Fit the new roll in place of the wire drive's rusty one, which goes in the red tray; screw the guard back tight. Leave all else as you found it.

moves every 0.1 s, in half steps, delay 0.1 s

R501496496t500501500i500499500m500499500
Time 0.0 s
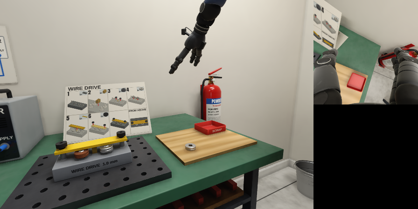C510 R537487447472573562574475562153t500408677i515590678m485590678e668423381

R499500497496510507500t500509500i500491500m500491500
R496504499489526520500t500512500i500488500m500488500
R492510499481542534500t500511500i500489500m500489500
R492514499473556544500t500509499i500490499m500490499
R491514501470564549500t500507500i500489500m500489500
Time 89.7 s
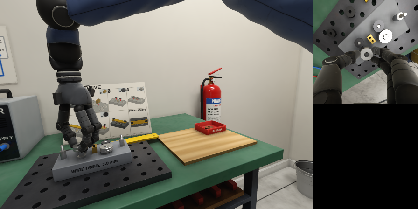C510 R440545354500600500593500462029t500474676i515525678m485526678e548430367

R501518496
R501514498
R501508498
hold
hold
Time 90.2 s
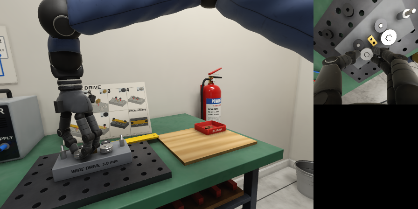C510 R440550354500600500592500461029t500474676i515525678m485526678e546434370

Rt500511496i500490497m500490497
Rt500499500i500499500m500499500
Rt500498500i500501500m500501500
Rt500498500i500503500m500503500
Rt500497500i500504500m500504500
Rt500497500
Ri500503500m500503500
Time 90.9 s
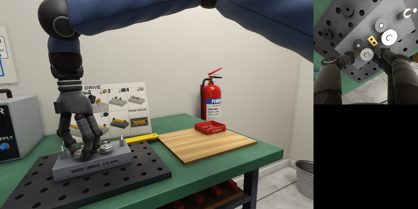C510 R439551354500600500592500461036t500471676i515529678m485529678e546434370

R503496497m500501500
Rt500498500
hold
Rt500498501
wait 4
R503496497
hold
R501496496
hold
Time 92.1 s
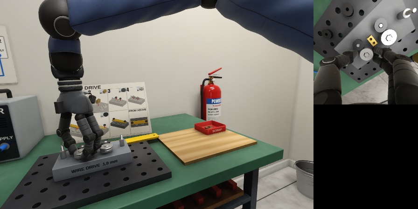C510 R440551354500600500592500461043t500467677i515532678m485532678e547434370

hold
R503474499
R506450502
R519428514500510500500
R536422532500520500500t500496500i500504500m500504500
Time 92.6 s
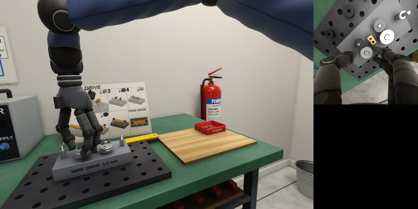C510 R440546355500600500592500461043t500467677i515532678m485532678e548432369

R558442556500526500500t500494500i500507500m500506500
R579474576501528498500i500506500m500506500
R588494587501530498500e577504521
R587498589501532498500e576480497
R588496587501532498500e573486500
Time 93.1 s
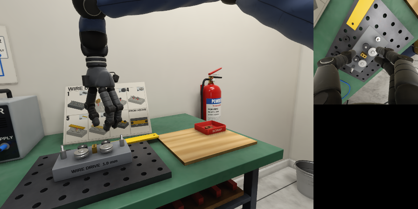C510 R456535372499600499581500441054t500461677i515538678m485537678e567431373

R588496585503530499500e569492501
R589500589503530499500e564494497
R589500589503532499500e561504505
R586508586503532499500e558520516
R579526580501530498500e542508505
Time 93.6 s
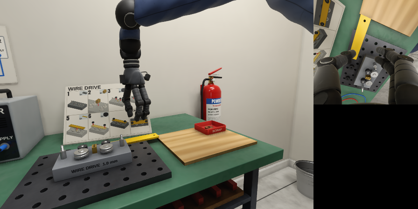C510 R479535396499600499560500420055t500461677i515538678m485538678e588428373

R558558556501528498500e522516511
R533576529503526497500
R513574511503520499500
R504554501503512499500
R501524496
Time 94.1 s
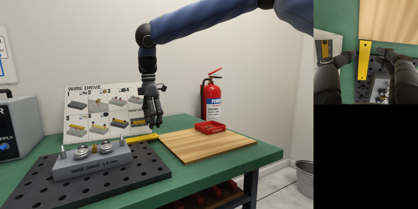C510 R492550409500600499539499408055t500461677i515538678m485538678e596435378

R502504494
hold
hold
hold
hold
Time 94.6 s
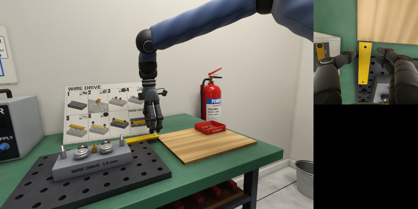C510 R492553409500600500537500407055t500461677i515538678m485538678e595437380

R501496498
R501496498
hold
R501498498
hold
hold
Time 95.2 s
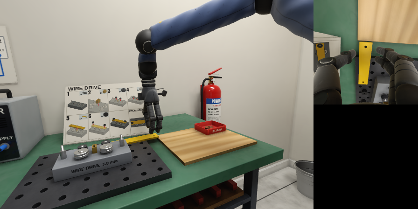C510 R492554409500600500537500407055t500461677i515538678m485538678e595437380

R503510499
R503522499499502502500
R503530497
R503530497
R503526499
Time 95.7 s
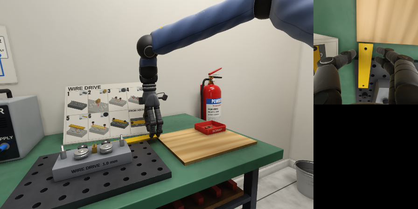C510 R492559409500600500536500407055t500461677i515538678m485538678e596440382

R503518499t500505500i500496500m500496500
R503508499t500512500i500488500m500488500
Ri500488500
Rt500507498i500495499m500495499
R501496496t500515495i500489497m500490497
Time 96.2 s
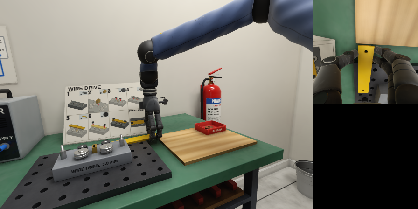C510 R492563410500600500536500407041t500468677i515531679m485531679e595443384

Rt500525490i500482494m500482494
Rt500526490i500480494m500480494
Rt500527490i500478493m500478493
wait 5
R503494499
hold
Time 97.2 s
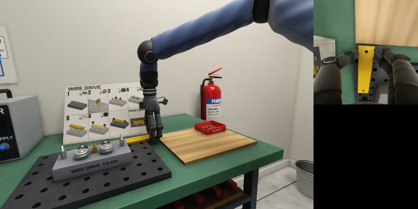C510 R492563410500600500536500407038t500470676i515531678m485531678e595443384

hold
hold
R501476496
R503452497
R503424497
R498406493
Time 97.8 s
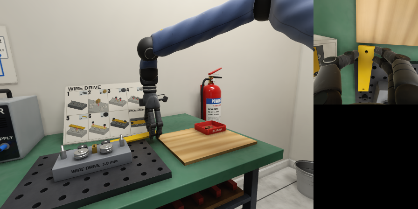C510 R492559410500600500536500407038t500470676i515531678m485531678e596440382

R483406469499500502500
R464424442
R450456421
R441484408497500501500
R437496402
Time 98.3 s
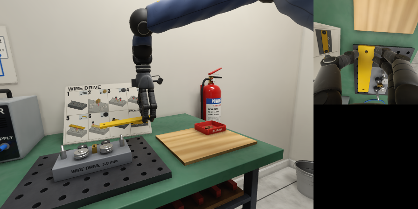C510 R485539399499600500536500407038t500470676i515531678m485531678e593430374

R437496400499498504500
R440496405
R449498416497500503500
R463502438
R477506461497500503500
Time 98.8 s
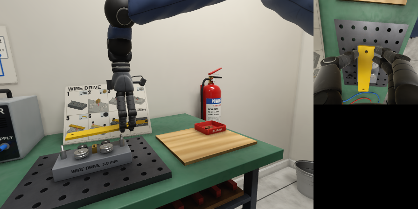C510 R469539374498600500536501407038t500470676i515531678m485531678e580427372

R489504482
R498500493
hold
hold
R502506501
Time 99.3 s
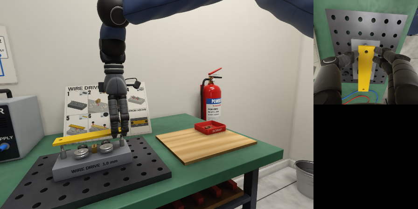C510 R465540369497600498536500407038t500470676i515531678m485531678e578428372

R499516502
R500522500500498500500
R501520498
R503518499
R503516497
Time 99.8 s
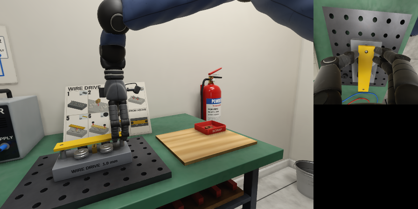C510 R465545370497600498537500407038t500470676i515531678m485530678e576430373

R503508497
hold
hold
R501498498t500519494i500483495m500483495
Rt500507499i500494499m500494499
Rt500499500i500501500m500501500
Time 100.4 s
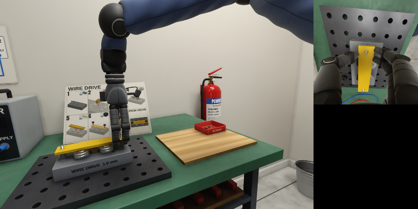C510 R465548370497600498537500407038t500470676i515531678m485531678e576431375

Rt500498500i500502500m500502500
Rt500497499i500503500m500503500
Rt500497500i500504500m500504500
Rt500493500i500506500m500506500
R503496497i500504500m500504500
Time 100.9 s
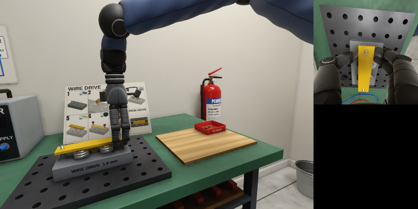C510 R465548370497600498537500407045t500466676i515534678m485534678e576431375

hold
hold
hold
hold
R501478498t500504500i500495500m500495500
R499458497500496500500
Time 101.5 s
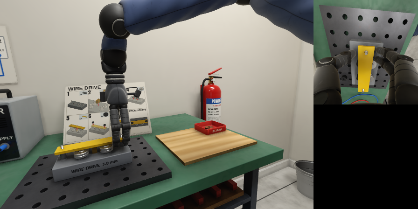C510 R465547370497600498537500407055t500461676i515538678m485538678e576431375

R491442503502472501500t500504500i500495500m500495500
R475440513504446499500t500504500i500496500m500496500
R452454526504426499500t500502500i500498500
R434474536503416499500t500510498i500492498m500492498
R426490541503412499500t500502500i500498500m500498500
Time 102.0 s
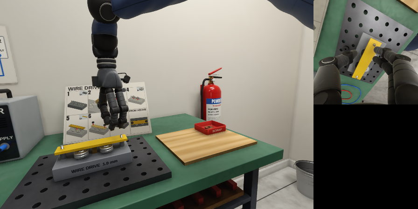C510 R457535374498600499573501432043t500466676i515531678m485531678e571422366

R425500543504412501500t500509498i500493498m500493498
R431516539503412503500t500497501i500503501m500503501
R440534535501412503500
R461550523502420501500e441530508
R482558511504432501500e470550543
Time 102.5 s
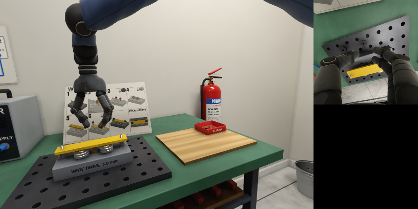C510 R439540385500600499600500507038t500469676i515529678m485529678e547418354

R496552505501454503500e491554554
R502538501501476503500e498546546
R501518496501490503500e497532528
hold
hold
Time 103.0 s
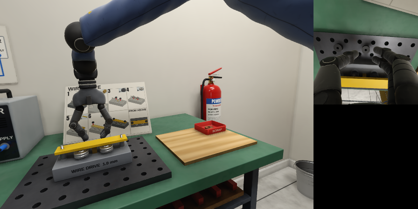C510 R437551386500600500593500537040t500468676i515530678m485530678e544428363

hold
R501512498e491526520
R499528497e491542535
R501538498e488540532
R501534498e487528521
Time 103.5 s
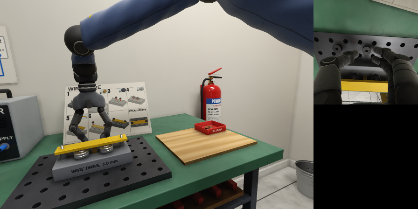C510 R437555386500600500593500536040t500468676i515530678m485530678e544432366

R499526496e487522513
R502518494t500503500i500496500m500496500
R503508497t500511500i500488500m500488500
R503500499m500488500
Rt500511500i500490500m500494500
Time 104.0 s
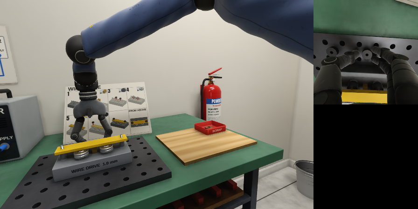C510 R437561385500600500593500536028t500474676i515524678m485524678e543435369

Rt500502499i500498499m500498499
Rt500507497i500495498m500494498
Rt500510495i500492496m500490496
Rt500508497i500494498m500493498
Rt500509498i500493498m500492498
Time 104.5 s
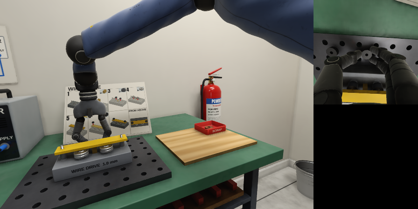C510 R437561385500600500593500536019t500478676i515520678m485520678e543436369

hold
Rt500509497
Ri500492497m500492497
hold
R501492498t500510496i500491497m500491497
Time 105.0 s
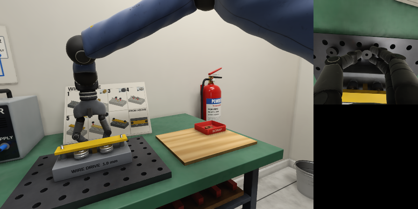C510 R437561385500600500593500536019t500479676i515520678m485520678e543435369

R501474498
R503452497500498500500t500511496e504500501
R503424497500484500500e509494499
R508410496500468500500t500512496i500491497m500491497e512488495
R529410482500444500500t500513495i500489497m500489496e530478493
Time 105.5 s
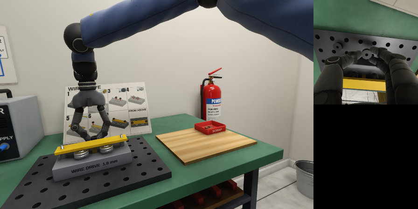C510 R437550386499600500590501544019t500479676i515520677m485520678e545434369

R557426468501424498500e550464487
R582450455503414499500e571460487
R599478446503410499500
R599496448501416498500
R586500454499426497500
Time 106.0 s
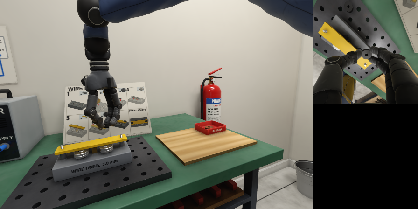C510 R456536375499600501538500593019t500479676i515520678m485519678e564424367

R562506465499444497500
R539512477499460497500
R518510489499478497500
hold
hold
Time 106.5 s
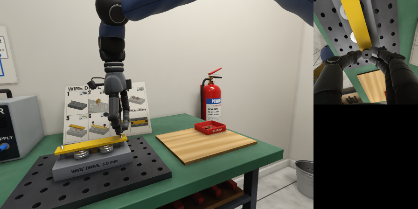C510 R467539369500600500499500600019t500479676i515520678m485519678e576421366

R503496497
hold
hold
R503506499
R503514499
R503516499
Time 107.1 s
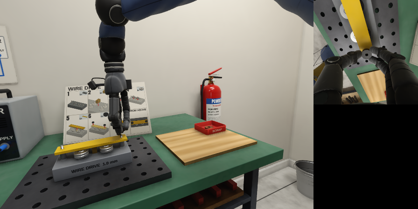C510 R467539369500600500499500600019t500479676i515520678m485519678e576422366

R503512499
hold
hold
R501500498500542500500t500516493i500487495m500488496
R501500498500582500500t500525489i500480492m500481493e501532530
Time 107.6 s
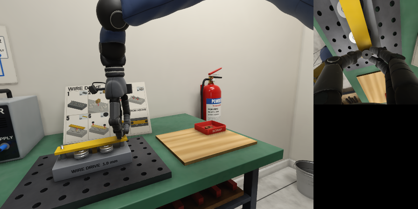C510 R467542370500600500499500600018t500479676i515520678m485519677e575423367

R501498498500598500500t500527487i500479491m500480492
R501498498500600500500t500528487i500478491m500479492
R501498498500602500500m500480492
R500498500500602500500t500527487
R500498500500600500500
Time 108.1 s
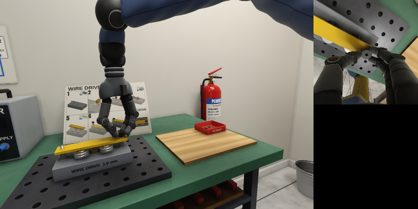C510 R467543370500600500575500566017t500479676i515519677m485518677e576429373

R500498500500600500500
R500498500500600500500e498534527
R502498501500598500500
R502498501500598500500
R502498501500600500500
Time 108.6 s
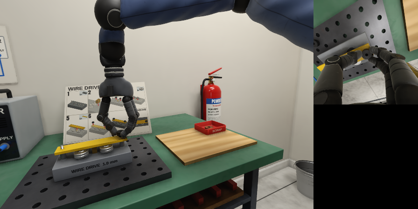C510 R467543370500600500598500478017t500479676i515519677m485518677e576436379

R502498501500600500500
R504498501500600500500
R504498499500598500500
R504498499500592500500e500498500
R504498499500588500500
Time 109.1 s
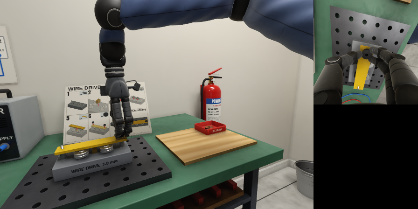C510 R467543371500600500541500409017t500479676i515519677m485518677e576441382

R504498499500590500500
R504498499500592500500
R505498497500592500500e498502499
R503498497500590500500e499486489
R503498497500590500500
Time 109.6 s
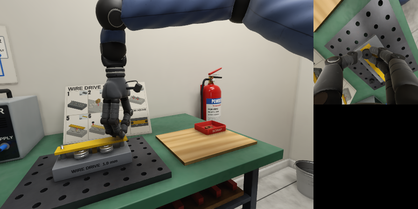C510 R467543371500600500458500409017t500480675i515519678m485518678e576441383

R503498497500592500500
R503498497500592500500
R503498497500590500500e498492493
R503496497500588500500e499484489
R503496497500590500500
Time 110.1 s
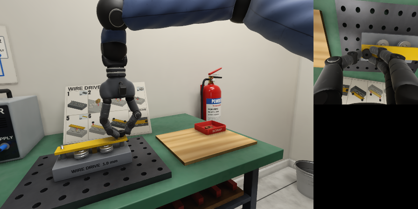C510 R468543371499600500404499471017t500480675i515519678m485518677e577441382

R501498496498592499500
R501498496498594499500t500514495i500489496m500490497
R501498496500590500500t500501500i500499500m500500501
R501496496500570500500t500499500i500501500m500502500e497484489
R501494498500502500500t500498500i500503500m500503500
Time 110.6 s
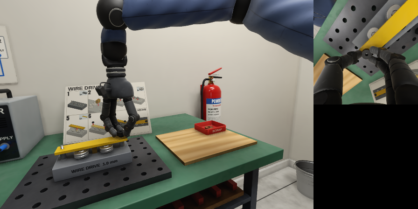C510 R468543370499600500415500553018t500479676i515520678m485519678e577443384

R503490497502436501500t500497499i500504499m500504499
R501492498500408500500t500493500i500507500m500508500
R500494500500404500500t500492500i500507500m500509500
R500496500502402501500t500495501i500505501m500506501
R501496498502404501500m500502500e498476480
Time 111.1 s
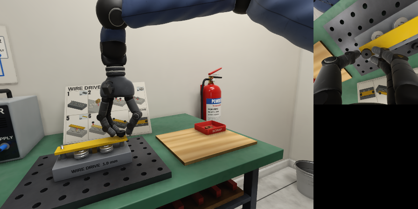C510 R468542370500600500400500510033t500471676i515527678m485527678e577436378

R501496498500404500500
R503496499500404500500
R501496498502406501500
R501496498502412501500e499498497
R501496498500414500500
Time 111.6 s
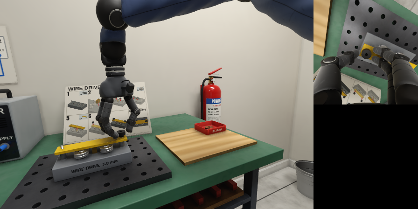C510 R468542370500600500430500428037t500469677i515529678m485529678e576429373

R502498501500408500500
R501496498500404500500
R501496496499404502500
R501496496501404503500
R501496498502402501500
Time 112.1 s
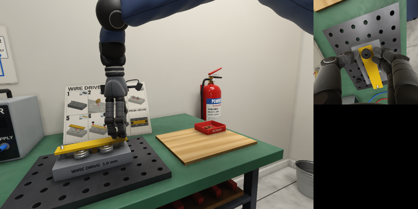C510 R467542370500600500510500400037t500470677i515529678m485529678e576425369

R501496496502398501500
R501496496500398500500
R501496496500398500500
R501498498499400502500
R503498497499400502500
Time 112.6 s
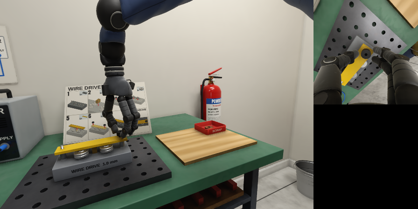C510 R467542370500600500586500450037t500469677i515529678m485529678e574417361

R503496497501398503500
R501496496502400501500e484472465
R501498496502398501500
R501500496500400500500
R503500497499402502500
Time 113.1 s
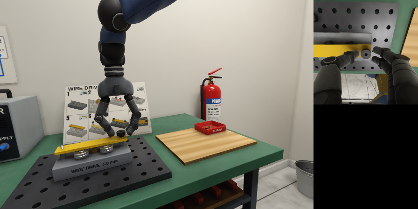C510 R467542370500600500591500541037t500470677i515529678m485529678e571410352

R501498496499404502500t500504500i500495500m500496500e493492489
R504496495500402500500t500512500i500487500m500488500e496500501
R502496494500406500500t500509500i500492500m500492500e496504505
R502496494502440501500t500508498i500493498m500494499
Rt500516493i500486494m500488495
